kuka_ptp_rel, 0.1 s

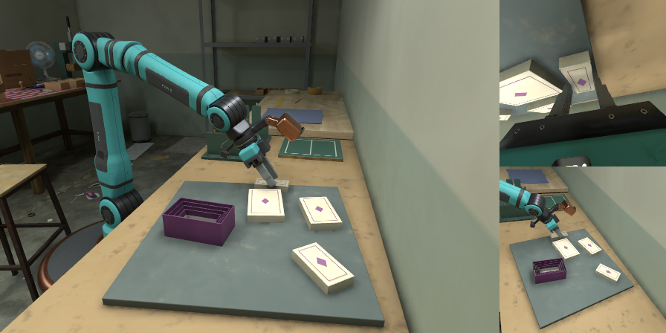R joints 25 -4 115 19 38 -32, 670 -235 50, 56 -4 -82, 8 100 0, 41. Camera 699 -1070 421, -10 92 -37, 99 11 0

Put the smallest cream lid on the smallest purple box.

PTP_REL {A1 0.22, A2 -0.25, A3 -0.71, A4 -0.22, A5 1.03, A6 0.21}
GRIP(37.1)
